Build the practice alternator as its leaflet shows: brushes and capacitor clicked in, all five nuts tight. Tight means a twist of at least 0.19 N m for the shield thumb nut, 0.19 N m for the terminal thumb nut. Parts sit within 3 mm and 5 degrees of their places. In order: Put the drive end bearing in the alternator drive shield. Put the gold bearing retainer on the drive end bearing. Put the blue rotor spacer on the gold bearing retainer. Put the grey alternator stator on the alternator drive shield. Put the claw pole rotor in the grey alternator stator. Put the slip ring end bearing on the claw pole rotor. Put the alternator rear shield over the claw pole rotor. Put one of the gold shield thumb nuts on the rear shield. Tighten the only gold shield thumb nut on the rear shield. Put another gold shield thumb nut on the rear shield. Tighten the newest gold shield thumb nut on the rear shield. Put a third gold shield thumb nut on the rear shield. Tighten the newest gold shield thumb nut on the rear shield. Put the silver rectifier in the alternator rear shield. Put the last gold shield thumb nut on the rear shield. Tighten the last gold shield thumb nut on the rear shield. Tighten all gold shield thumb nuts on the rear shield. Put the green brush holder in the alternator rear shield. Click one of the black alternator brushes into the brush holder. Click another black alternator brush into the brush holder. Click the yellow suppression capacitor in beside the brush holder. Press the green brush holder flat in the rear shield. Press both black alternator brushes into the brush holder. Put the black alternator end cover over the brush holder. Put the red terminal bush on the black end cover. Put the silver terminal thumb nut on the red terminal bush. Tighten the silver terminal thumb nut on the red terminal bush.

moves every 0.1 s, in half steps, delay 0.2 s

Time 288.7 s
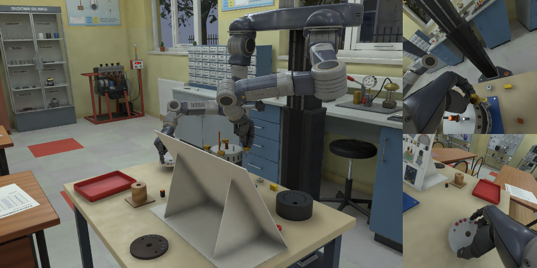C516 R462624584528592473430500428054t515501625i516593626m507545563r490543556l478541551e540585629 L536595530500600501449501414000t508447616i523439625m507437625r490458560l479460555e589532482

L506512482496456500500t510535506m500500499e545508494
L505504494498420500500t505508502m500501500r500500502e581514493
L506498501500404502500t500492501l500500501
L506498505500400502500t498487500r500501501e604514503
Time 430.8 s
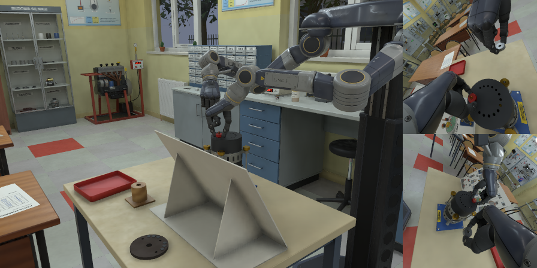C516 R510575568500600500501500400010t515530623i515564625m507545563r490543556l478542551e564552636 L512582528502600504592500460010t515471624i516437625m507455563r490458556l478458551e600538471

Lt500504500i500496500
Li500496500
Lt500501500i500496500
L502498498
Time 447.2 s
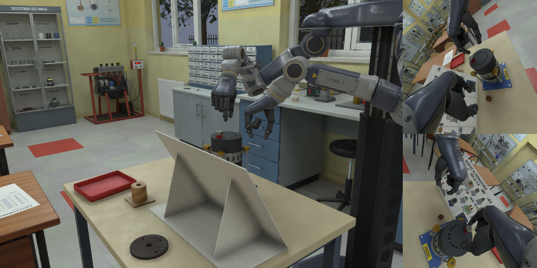C516 R521568535500600500461500408024t515520624i515573625m506544574r490541566l479539559e557552622 L542575498500600500587500451017t515476624i515430625m506457574r490459566l479461559e629543446

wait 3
Rt500497500i500504501m500500503
Rt500488502i501514502m499503520
Rt500477501i504521501m498525542
Rt501474499i506523499m499549545
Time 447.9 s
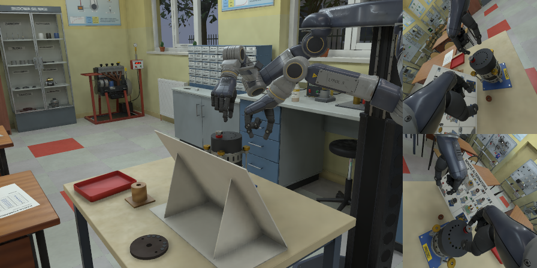C516 R520568534500600500461500408027t515518625i515576626m506543577r490541566l479539559e557552622 L542575498500600500587500451017t515476624i515430625m506457574r490459566l479461559e629543446

Rt501480497i504516498m501557528
Rt500490497i505511497m502534507
Rm502518500
Ri502503499m501507499
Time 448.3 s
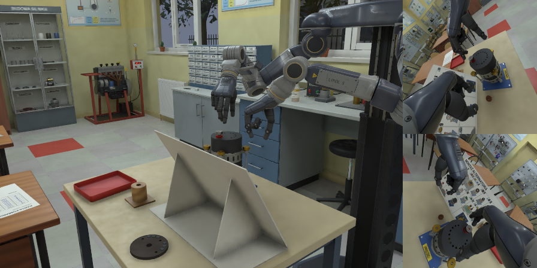C516 R520568534500600500461500408094t515490624i521603625m505596626r490541566l479539559e557552622 L542575498500600500587500451017t515476624i515430625m506457574r490459566l479461559e629543446

Rt500506501i501499500m500497500
R498498498500488500500t500515502i500491500m500489500
R493500493500472500500t500516501i500490500m500488500
R487500491500454500500t500513500i500493499m500488500
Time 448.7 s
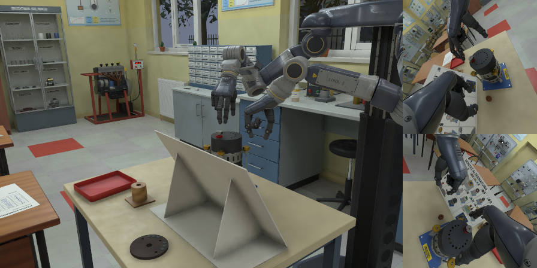C516 R520568534500600500462500407094t515492624i524600626m506602625r490541566l479539559e557552622 L542575498500600500587500451017t515476624i515430625m506457574r490459566l479461559e629543446

R481502488500438500500t500511500i500492499m500488500
R479502484500432500500t500514500i500490500m500488500e465460461
R479502484500430500500t500513500i500489500m500488500e464454451
R481504486500436502500t500510500i500488500m500488500
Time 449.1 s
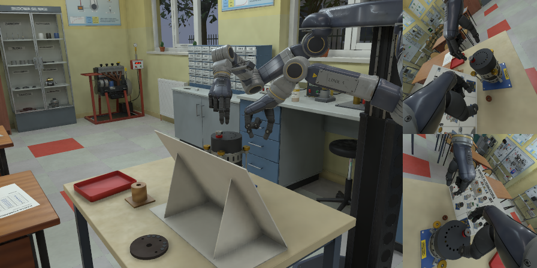C516 R517569532500600500499500400062t515510625i523588625m506586625r490541566l479539559e551546616 L542575498500600500587500451017t515476624i515430625m506457574r490459566l479461559e629543446

R487506489500446502500t500502500i500489500m500495500
R493518493500464500500t500502500i500495500m500495500
R496528498500482500500t500500499m500498500
R500524500t500505499i500498499m500496499r500500499l500500499
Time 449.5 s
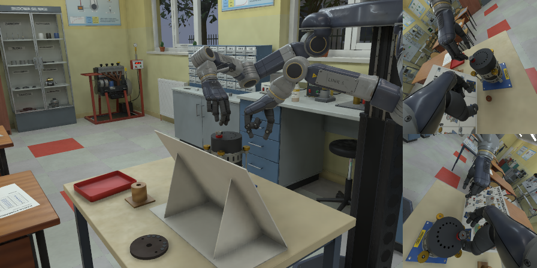C516 R513570529500600500539500408039t515521625i523575626m506574626r490541566l479539559e547540608 L542575498500600500587499451017t515476624i515430625m506457574r490459566l479461559e629543446

R502510502t500499500i500499500m500499500r500499500l500499500
Rt500503500i500497500m500498500r500500499
Rt500500501i500499500m500500501r500500501l500500501
Rt500503500i500499500m500499500r499500500
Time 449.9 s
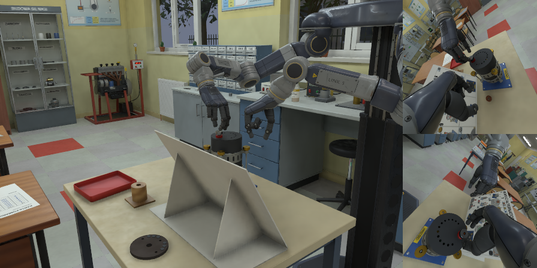C516 R512575529500600500546500411034t515522624i523572625m506571625r490540566l479539559e547540605 L542575498500600500587500451017t515476624i515430625m506457574r490459566l479461559e629543446

Rt500499500m500501500
Rt500499500
Rt500499500
Rr501500500
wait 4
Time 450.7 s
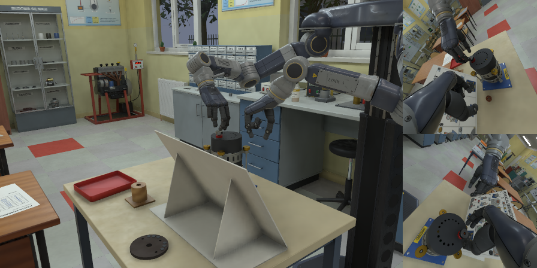C516 R512575529500600500546500411033t515523624i523571625m506571626r490540566l479539560e547540605 L542575498500600500587500451017t515476624i515430625m506457574r490459566l479461559e629543446

R502510502
R502522502498500500500
R502526502
R502520502t500504500i500496500m500495500
R504510500500502502500t500512500i500488500m500488500
R504502500500506500500i500488500m500487500
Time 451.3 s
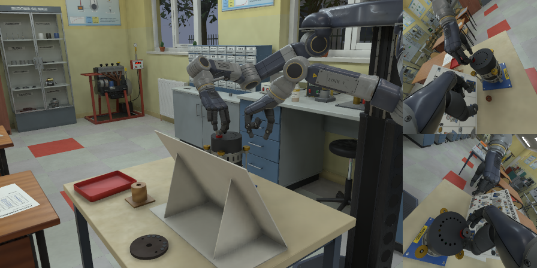C516 R512579529500600500546500411033t515523624i523570625m506571626r491540566l479539560e548543605 L542575498500600500587500451017t515476624i515430625m506457574r490459566l479461559e629543446

R502498500500508500500t500503500i500497500m500498500
R502498500500506500500t502513495i499496497m499495496r500500498l500500498
R502500502500506500500t503526489i498490495m499488493r500500497
R502498500500512500500t504534484i498485493m499483491l501500497
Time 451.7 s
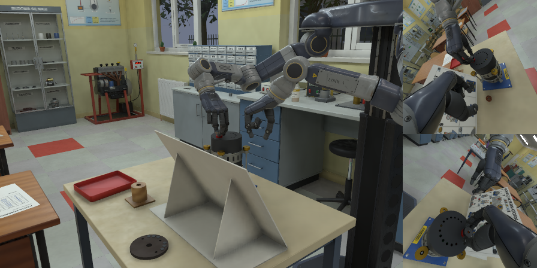C516 R512580529500600500542500409019t515529625i524562626m507564626r491540566l479539560e549544606 L542575498500600500587500451017t515476624i515430625m506457574r490459566l479461559e629543446

R502496500500532500500i498485494r500500497e508510525
R504496500500554502500i497484495m499482492r500500497l501501497
R504496498500564502500i496484494
R502496498498566500500t506531486r499500497l500500498
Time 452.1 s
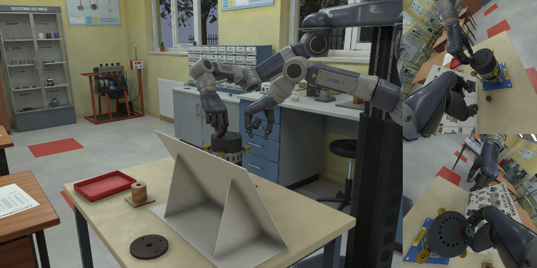C516 R512580529500600500526500403014t514533623i525561624m506562625r491540562l479539557e551547612 L542576498501600500587499451017t515476624i515430625m506457574r490459566l479461559e629543446

R502498498498566500500l500500498
R502498498500566500500t506532485m501484492r500501497l500500498
R500498500500566500500e511512509
R500496500500566500500t507532485r500501498l500501498
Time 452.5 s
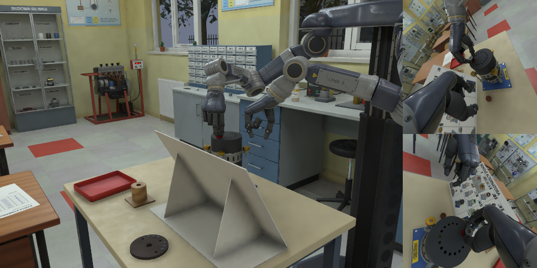C516 R512580529500600499477499403014t513532623i524561625m504561625r490540559l479540554e556553617 L542575498500600500587500451017t515476624i515430625m506457574r490459566l479461559e629543446

R500498500500566500500
R500498500500568500500
R500496502502568500500t509532485r499501499l500501499
R500496502502562500500
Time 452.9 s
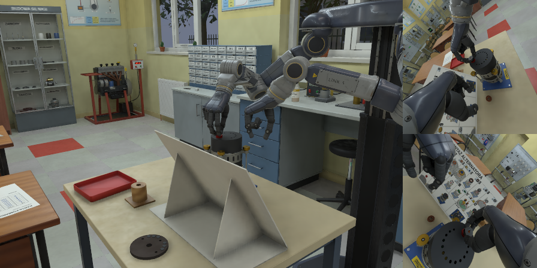C516 R512580529500600499434499425014t511532623i524560624m506562625r490541557l478541552e559557616 L542575498500600500587500451017t515476624i515430625m506457574r490459566l479461559e629543446

R498496502502540500500t512532485r500502499e492496477
R498496504500516500500
hold
Rt515533485
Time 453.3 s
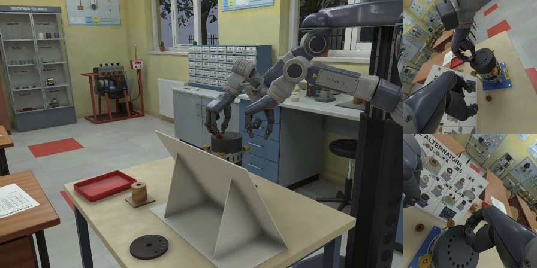C516 R513580528500600499412499452013t509533623i524559624m506563625r490542556l478542551e558558612 L542575498500600500587500451017t515476624i515430625m506457574r490459566l479461559e629543446

R498496504502504500500
R500496504504518500500
R500496504504534498500
R500498504502540498500t515533484m499482491
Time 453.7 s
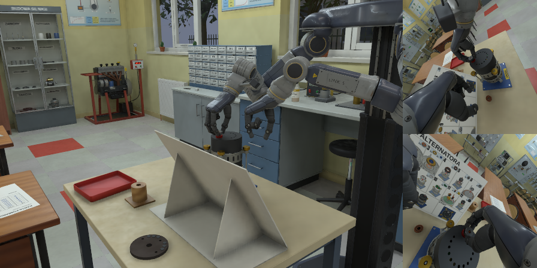C516 R512580528500600499411499455013t510533623i524559624m506563625r490543556l478542551e558557611 L542575498500600500587500451017t515476624i515430625m506457574r490459566l479461559e629543446

R500498504502540500500
R499496506502540500500t516533484
R499496506500538500500e491490469
R499498506500526500500
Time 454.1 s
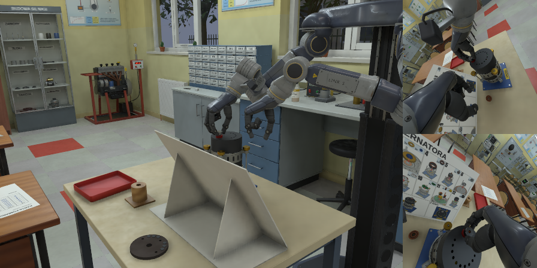C516 R512580528500600501402500481014t510533623i524559624m506563625r490543556l478542551e557557604 L542575498500600500587500451017t515476624i515430625m506457574r490459566l479461559e629543446

Rt517534484
hold
hold
R502498502500500500500t518534483i496485494
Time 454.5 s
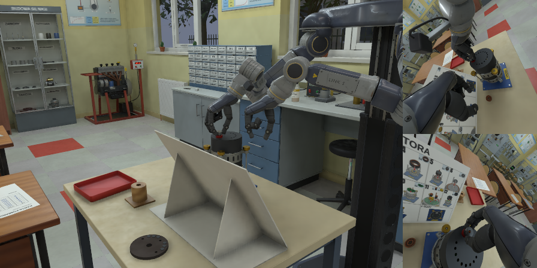C516 R512580528500600500400500495014t510533623i524559624m507563625r490543556l478542551e556556602 L542575498500600500587500451017t515476624i515430625m506457574r490459566l479461559e629543446

hold
hold
hold
R502498502500500500500t518534483m499480491
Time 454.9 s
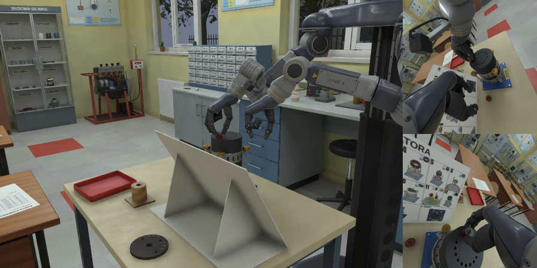C516 R512580528500600500400500495014t511532623i524559624m507563625r490543556l478542551e556557602 L542575498500600500587500451017t515476624i515430625m506457574r490459566l479461559e629543446

hold
hold
hold
Rt513525490i497489495m497485493
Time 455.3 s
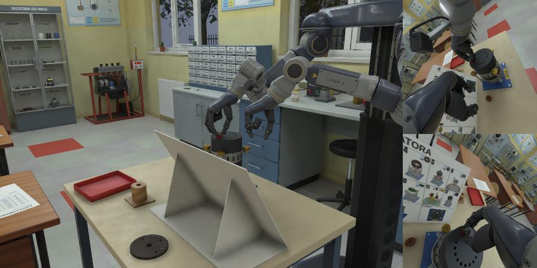C516 R512580528500600500400500493015t513532624i524560625m508564625r490543556l478542551e556557602 L542575498500600500587500451017t515476624i515430625m506457574r490459566l479461559e629543446

Rt497506498i499497499m499495498
Rt486481507i501504501m501503501
Rt486479507i502505501m502506501
Rt487479506i501505501m501507501
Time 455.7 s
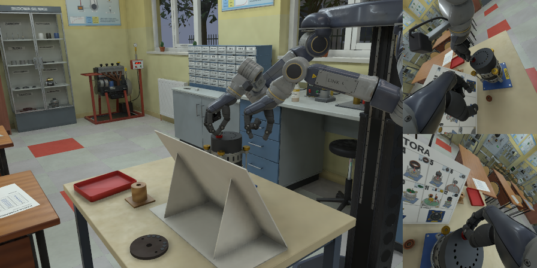C516 R511580528499600500400499494000t528549617i523558624m507560624r490543556l478542551e556556602 L541576498501600500587499451017t515476624i515430625m506457574r490459566l479461559e629543446

Rt487477505i501505500m500506500
Rt487469506i500508501m499506500r500499502l500499501
Rt487475503m498504500r500498506l501498505
Rt497492501i499505500r500498504l500498504
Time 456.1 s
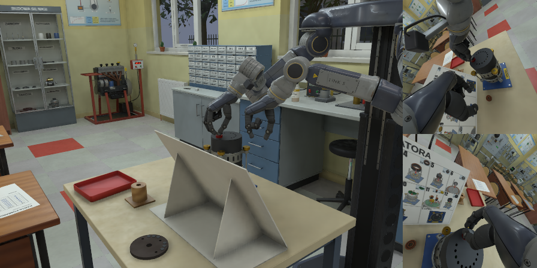C516 R512579527499600500400499494013t522537621i525563625m509568625r490543556l478542551e556556602 L542575498500600500587500451017t515476624i515430625m506457574r490459566l479461559e629543446

Rt502503500r500497504l500500504
R502500498r500499505l500499504
Rt502504500l501499504
Rt501502500r500501503
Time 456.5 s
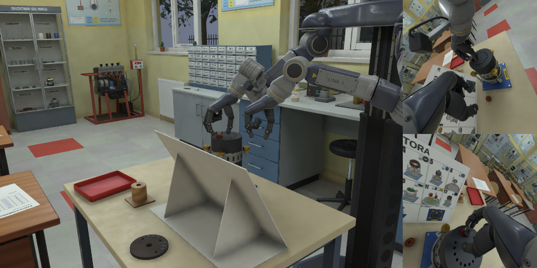C516 R512580529500600500400500495038t512518624i524570625m507572625r490540561l478540555e556557602 L542576498501600500587499451017t515476624i515430625m506457574r490459566l479461559e629543446

hold
Rr500500501
R502498502500494500500i500501501m500499500
R499498506502468498500t501505499i500499500m500497499r500500499
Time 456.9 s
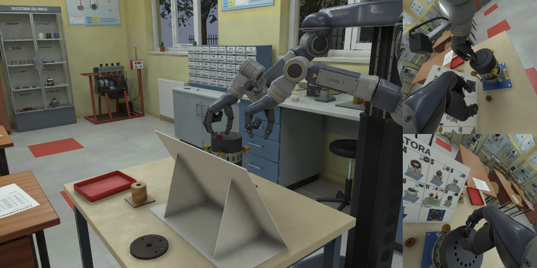C516 R512580528500600500400500494034t515522624i524571625m507572625r490540566l479539559e556557602 L542575498500600500587500451017t515476624i515430625m506457574r490459566l479461559e629543446

R497498510502440498500t500501500i499500500m500499500r499500500
R497498510500424500500i500499500e507498559
R499498506498420500500r500500501e503492554
R502496502498418500500
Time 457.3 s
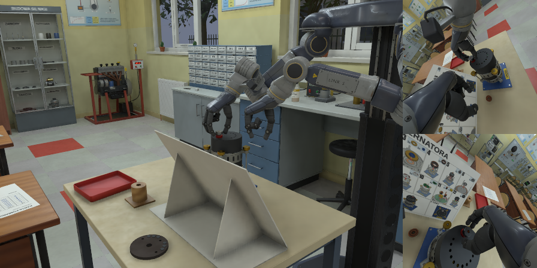C516 R512580529501600502407501465031t515524624i523571625m507570625r490540565l479539559e557557607 L542575498500600500587500451017t515476624i515430625m506457574r490459566l479461559e629543446

R502498500498418500500
R502498500498418498500
R502496500498428498500t500505500i500495500m500495500
R500496500498460500500t500512500i500488500m500488500
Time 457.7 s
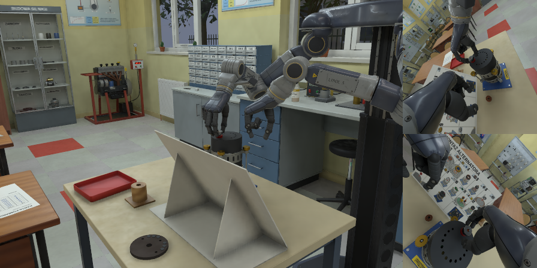C516 R512580530500600502451502413032t515523624i524570625m507570625r490540566l479539559e557554618 L542575498500600500587500451017t515476624i515430625m506457574r490459566l479461559e629543446

R502498500498490500500t500512500i500488500m500488500
R504500502500504500500t500502499i499498499m499500499
R504500504500508500500t502512495i498494497m499498497r500501498l500501498
R504500502500508500500t503525489i497487494m499491494r500500497l501500497
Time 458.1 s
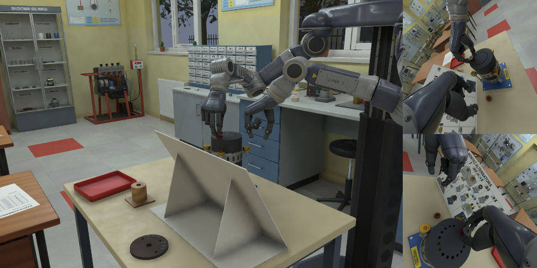C516 R511580529500600501466501406018t515530625i525565627m507562626r490540566l479539559e556553618 L542575498500600500587500451017t515476624i515430625m506457574r490459566l479461559e629543446

R502498502500514500500t504529486i497482493m499487493r500500497l501500497
R502498500500534500500t504528487r500500497l501500498
R502498500502554500500t505530487i497479493m500486494r500500497l500500498e502506496
R502496500502562502500t505526490i497481494m501489497r500500497l500500498
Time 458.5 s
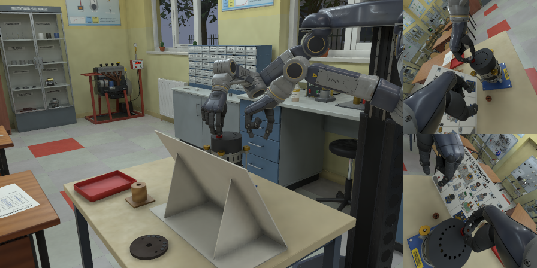C516 R512580530501600501452501412014t514534623i524565625m505561623r490540563l479539556e557554618 L542575498500600500587499451017t515476624i515430625m506457574r490459566l479461559e629543446

R502498500502564502500t506520493i497486496m500491498r500500497l500500498
R502498502500566500500m499491497r500500497l500501498
R502498502500566500500t509522491i497486495m499491496l500501498
R502498500500564502500t511525489i497483494m500492496r500501498l500501498e492498459
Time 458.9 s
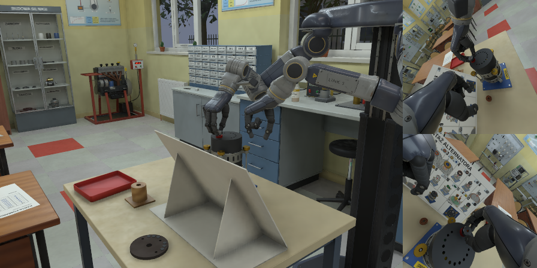C516 R512580530501600501417501444011t510535623i525563625m506558624r490540559l479540553e558556614 L542575498500600500587500451017t515476624i515430625m506457574r490459566l479461559e629543446

R502498500502558502500t513528488i496481493m500491496
R504496496500534500500t512529486i496481492m500495497l500501499
R505496494500512500500t513530486i495477491m500497500r499501499
Rt513528488i496478492m500494498
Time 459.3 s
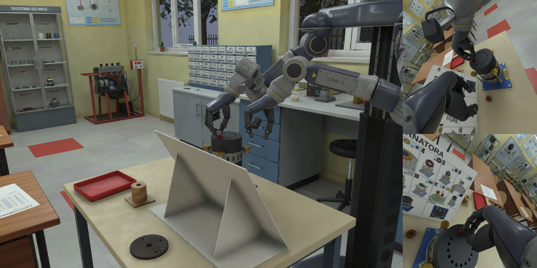C516 R512580531500600501402500478004t509538622i524563625m505551620r491541557l478541552e557557608 L542575499500600500587499451017t515476624i515430625m506457574r490459566l479461559e628543446

Rt514526489r499501499
R504500498500500500500t514524489i500479492m500496498r500502499
hold
Rt513527488i497477491m499494497
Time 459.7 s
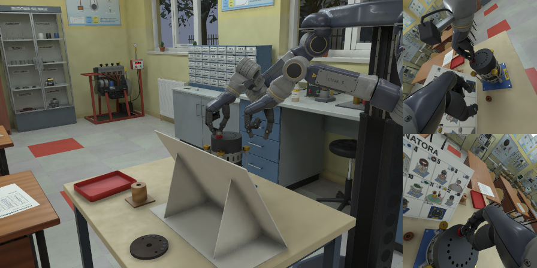C516 R511580531500600501402500481002t509539622i522562626m506550621r490542556l478541551e557557607 L542575498501600500587499451017t515476624i515430625m506457574r490459566l479461559e628543446

hold
Rt511522491i495481493m500495498
R507500493t504508497i497493498m500498499
Rt500499500i499501500m500501500
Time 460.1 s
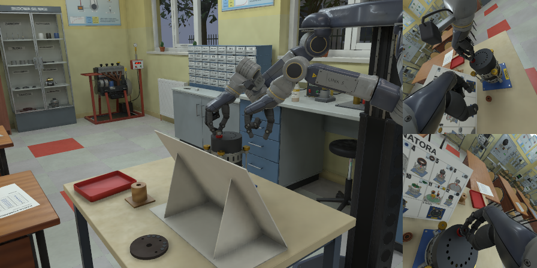C516 R511580532499600501402500482000t510540622i527561626m505549621r490543556l478541551e557557607 L542575498501600500587499451017t515476624i515430625m506457574r490459566l479461559e629543446

Rt500498500i500503500m500502500
Rt501497500i500504500m501504500
Rt502496500i500504500m501504500
Rt505488501i499508499m501514502r500499502l501498502
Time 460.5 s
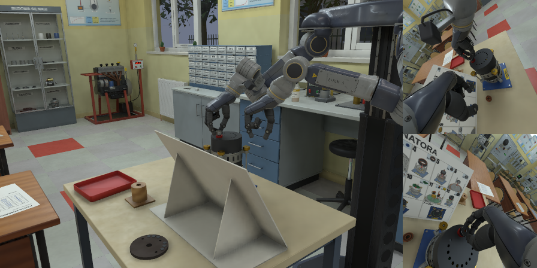C516 R511580531500600501402500482007t508536622i526564626m506552621r490543556l478541551e557557607 L542575498500600500587500451017t515476624i515430625m506457574r490459566l479461559e629543446

Rt507486501i499505499m500516503r500498506l501498505
Rt507487502i499503500m500516504r500499504l501498505
R502498500t503496501i499500500m500507502r500497504
R502498500500494500500t500501501m500502501r500498504l500500502
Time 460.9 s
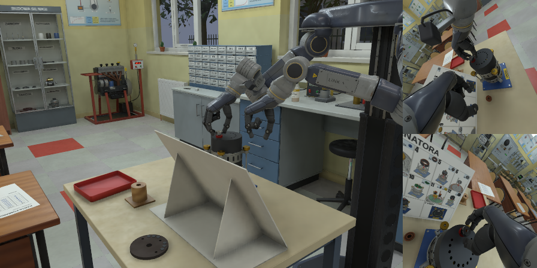C516 R512580530500600501402500481032t515522624i525571625m506569624r490541560l479539555e557557607 L542575498500600500587500451017t515476624i515430625m506457574r490459566l479461559e629543446

R504498496500460498500m500499500l500500502
R507500491498422498500
R505500494498406500500r500501502l500500502e504492551
R502498500498406500500
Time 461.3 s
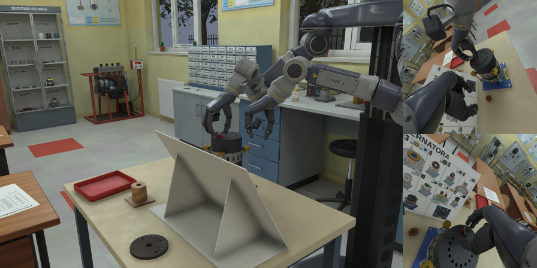C516 R512580529501600501412501453032t515523625i524570625m506570625r490539564l479539558e557557611 L542575498500600500587500451017t515476624i515430625m506457574r490459566l479461559e629543446

R502498502498406500500
R500496500496406500500
R500498500498406500500
R502496500498412500500t500504500i500497500m500497500
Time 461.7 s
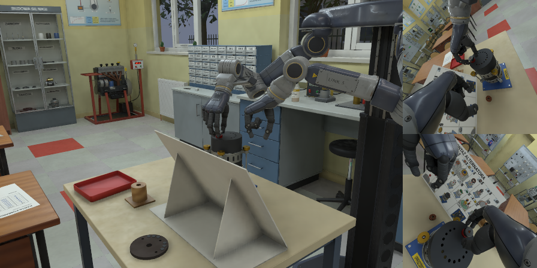C516 R512580529500600501455501411032t515523625i524570625m506570625r490540566l478539559e557554617 L542575498500600500587500451017t515476624i515430625m506457574r490459566l479461559e629543446

R502496500498446500500t500513500i500489500m500488500
Rt500513500i500489500m500488500
R504498500500502500500t500503499i500498500m500500499
R504500500500508500500t501513495i499499498m500499497r500500499l500500499
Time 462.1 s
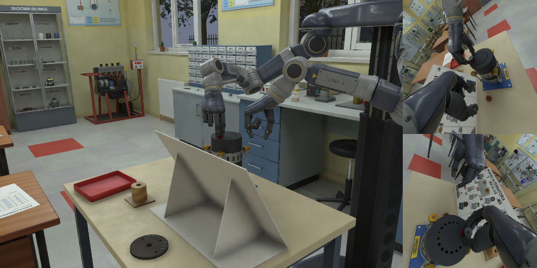C516 R512580529500600501504501400020t515528625i524563626m506563626r490540566l479539559e552549614 L542576498501600500587500451017t515476624i515430625m506457574r490459566l479461559e629543446

R502500500500508500500t503525489i498492496m499492494r500500497l501500497
R502498498498510500500t504533485i498487494m499486493e499498506
R502496496498524500500i498486495r500500497l501501497
R502496496500542500500t504533486i497485495m500485494r500500497l501501498
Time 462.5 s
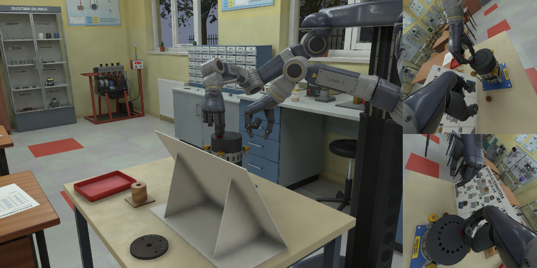C516 R512580529501600500498500400016t515532624i524562624m506563624r490540563l479539557e553549615 L542575498500600500587499451017t515476624i515430625m506457574r490459566l479461559e629543446

R502496498500552502500l500500498
R500496498500554502500r500500497l500500498
R498496500500554500500t507533485i498488495m498483492l500500498
R498496500500554500500t510533485r500501497l500501498
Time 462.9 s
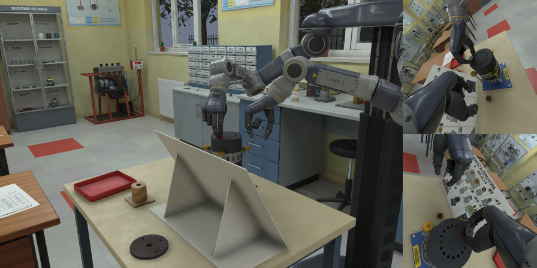C516 R513580529501600500464501407015t511532624i523560624m508564624r490540560l479540554e556552618 L542575498500600500587500451017t515476624i515430625m506457574r490459566l479461559e629543446

R496496502500556502500e503506492
R496496502500554502500
R496496502500536502500t515532485i498490496r499501499l500501499
hold
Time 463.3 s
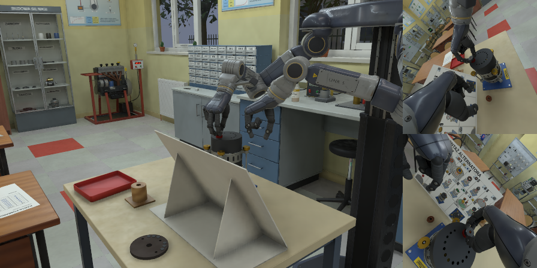C516 R513580528501600500435501424013t507533623i524558623m506564624r491541558l479541552e557554618 L542575498500600500587500451017t515476624i515430625m506457574r490459566l479461559e629543446

Rt518532486m499482492l500501499
Rt519532486r500501499
R502500502500500500500
Rt520532485r500501499
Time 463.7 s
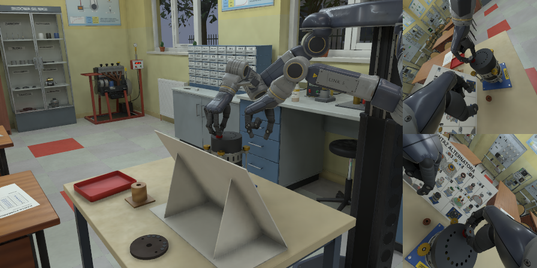C516 R513581528501600500428501431012t506534623i524558623m505564624r490542557l478542551e557555616 L542575498500600500587500451017t515476624i515430625m506457574r490459566l479461559e629543446

hold
hold
R502498500500500500500
hold
Rt519532484i497489495
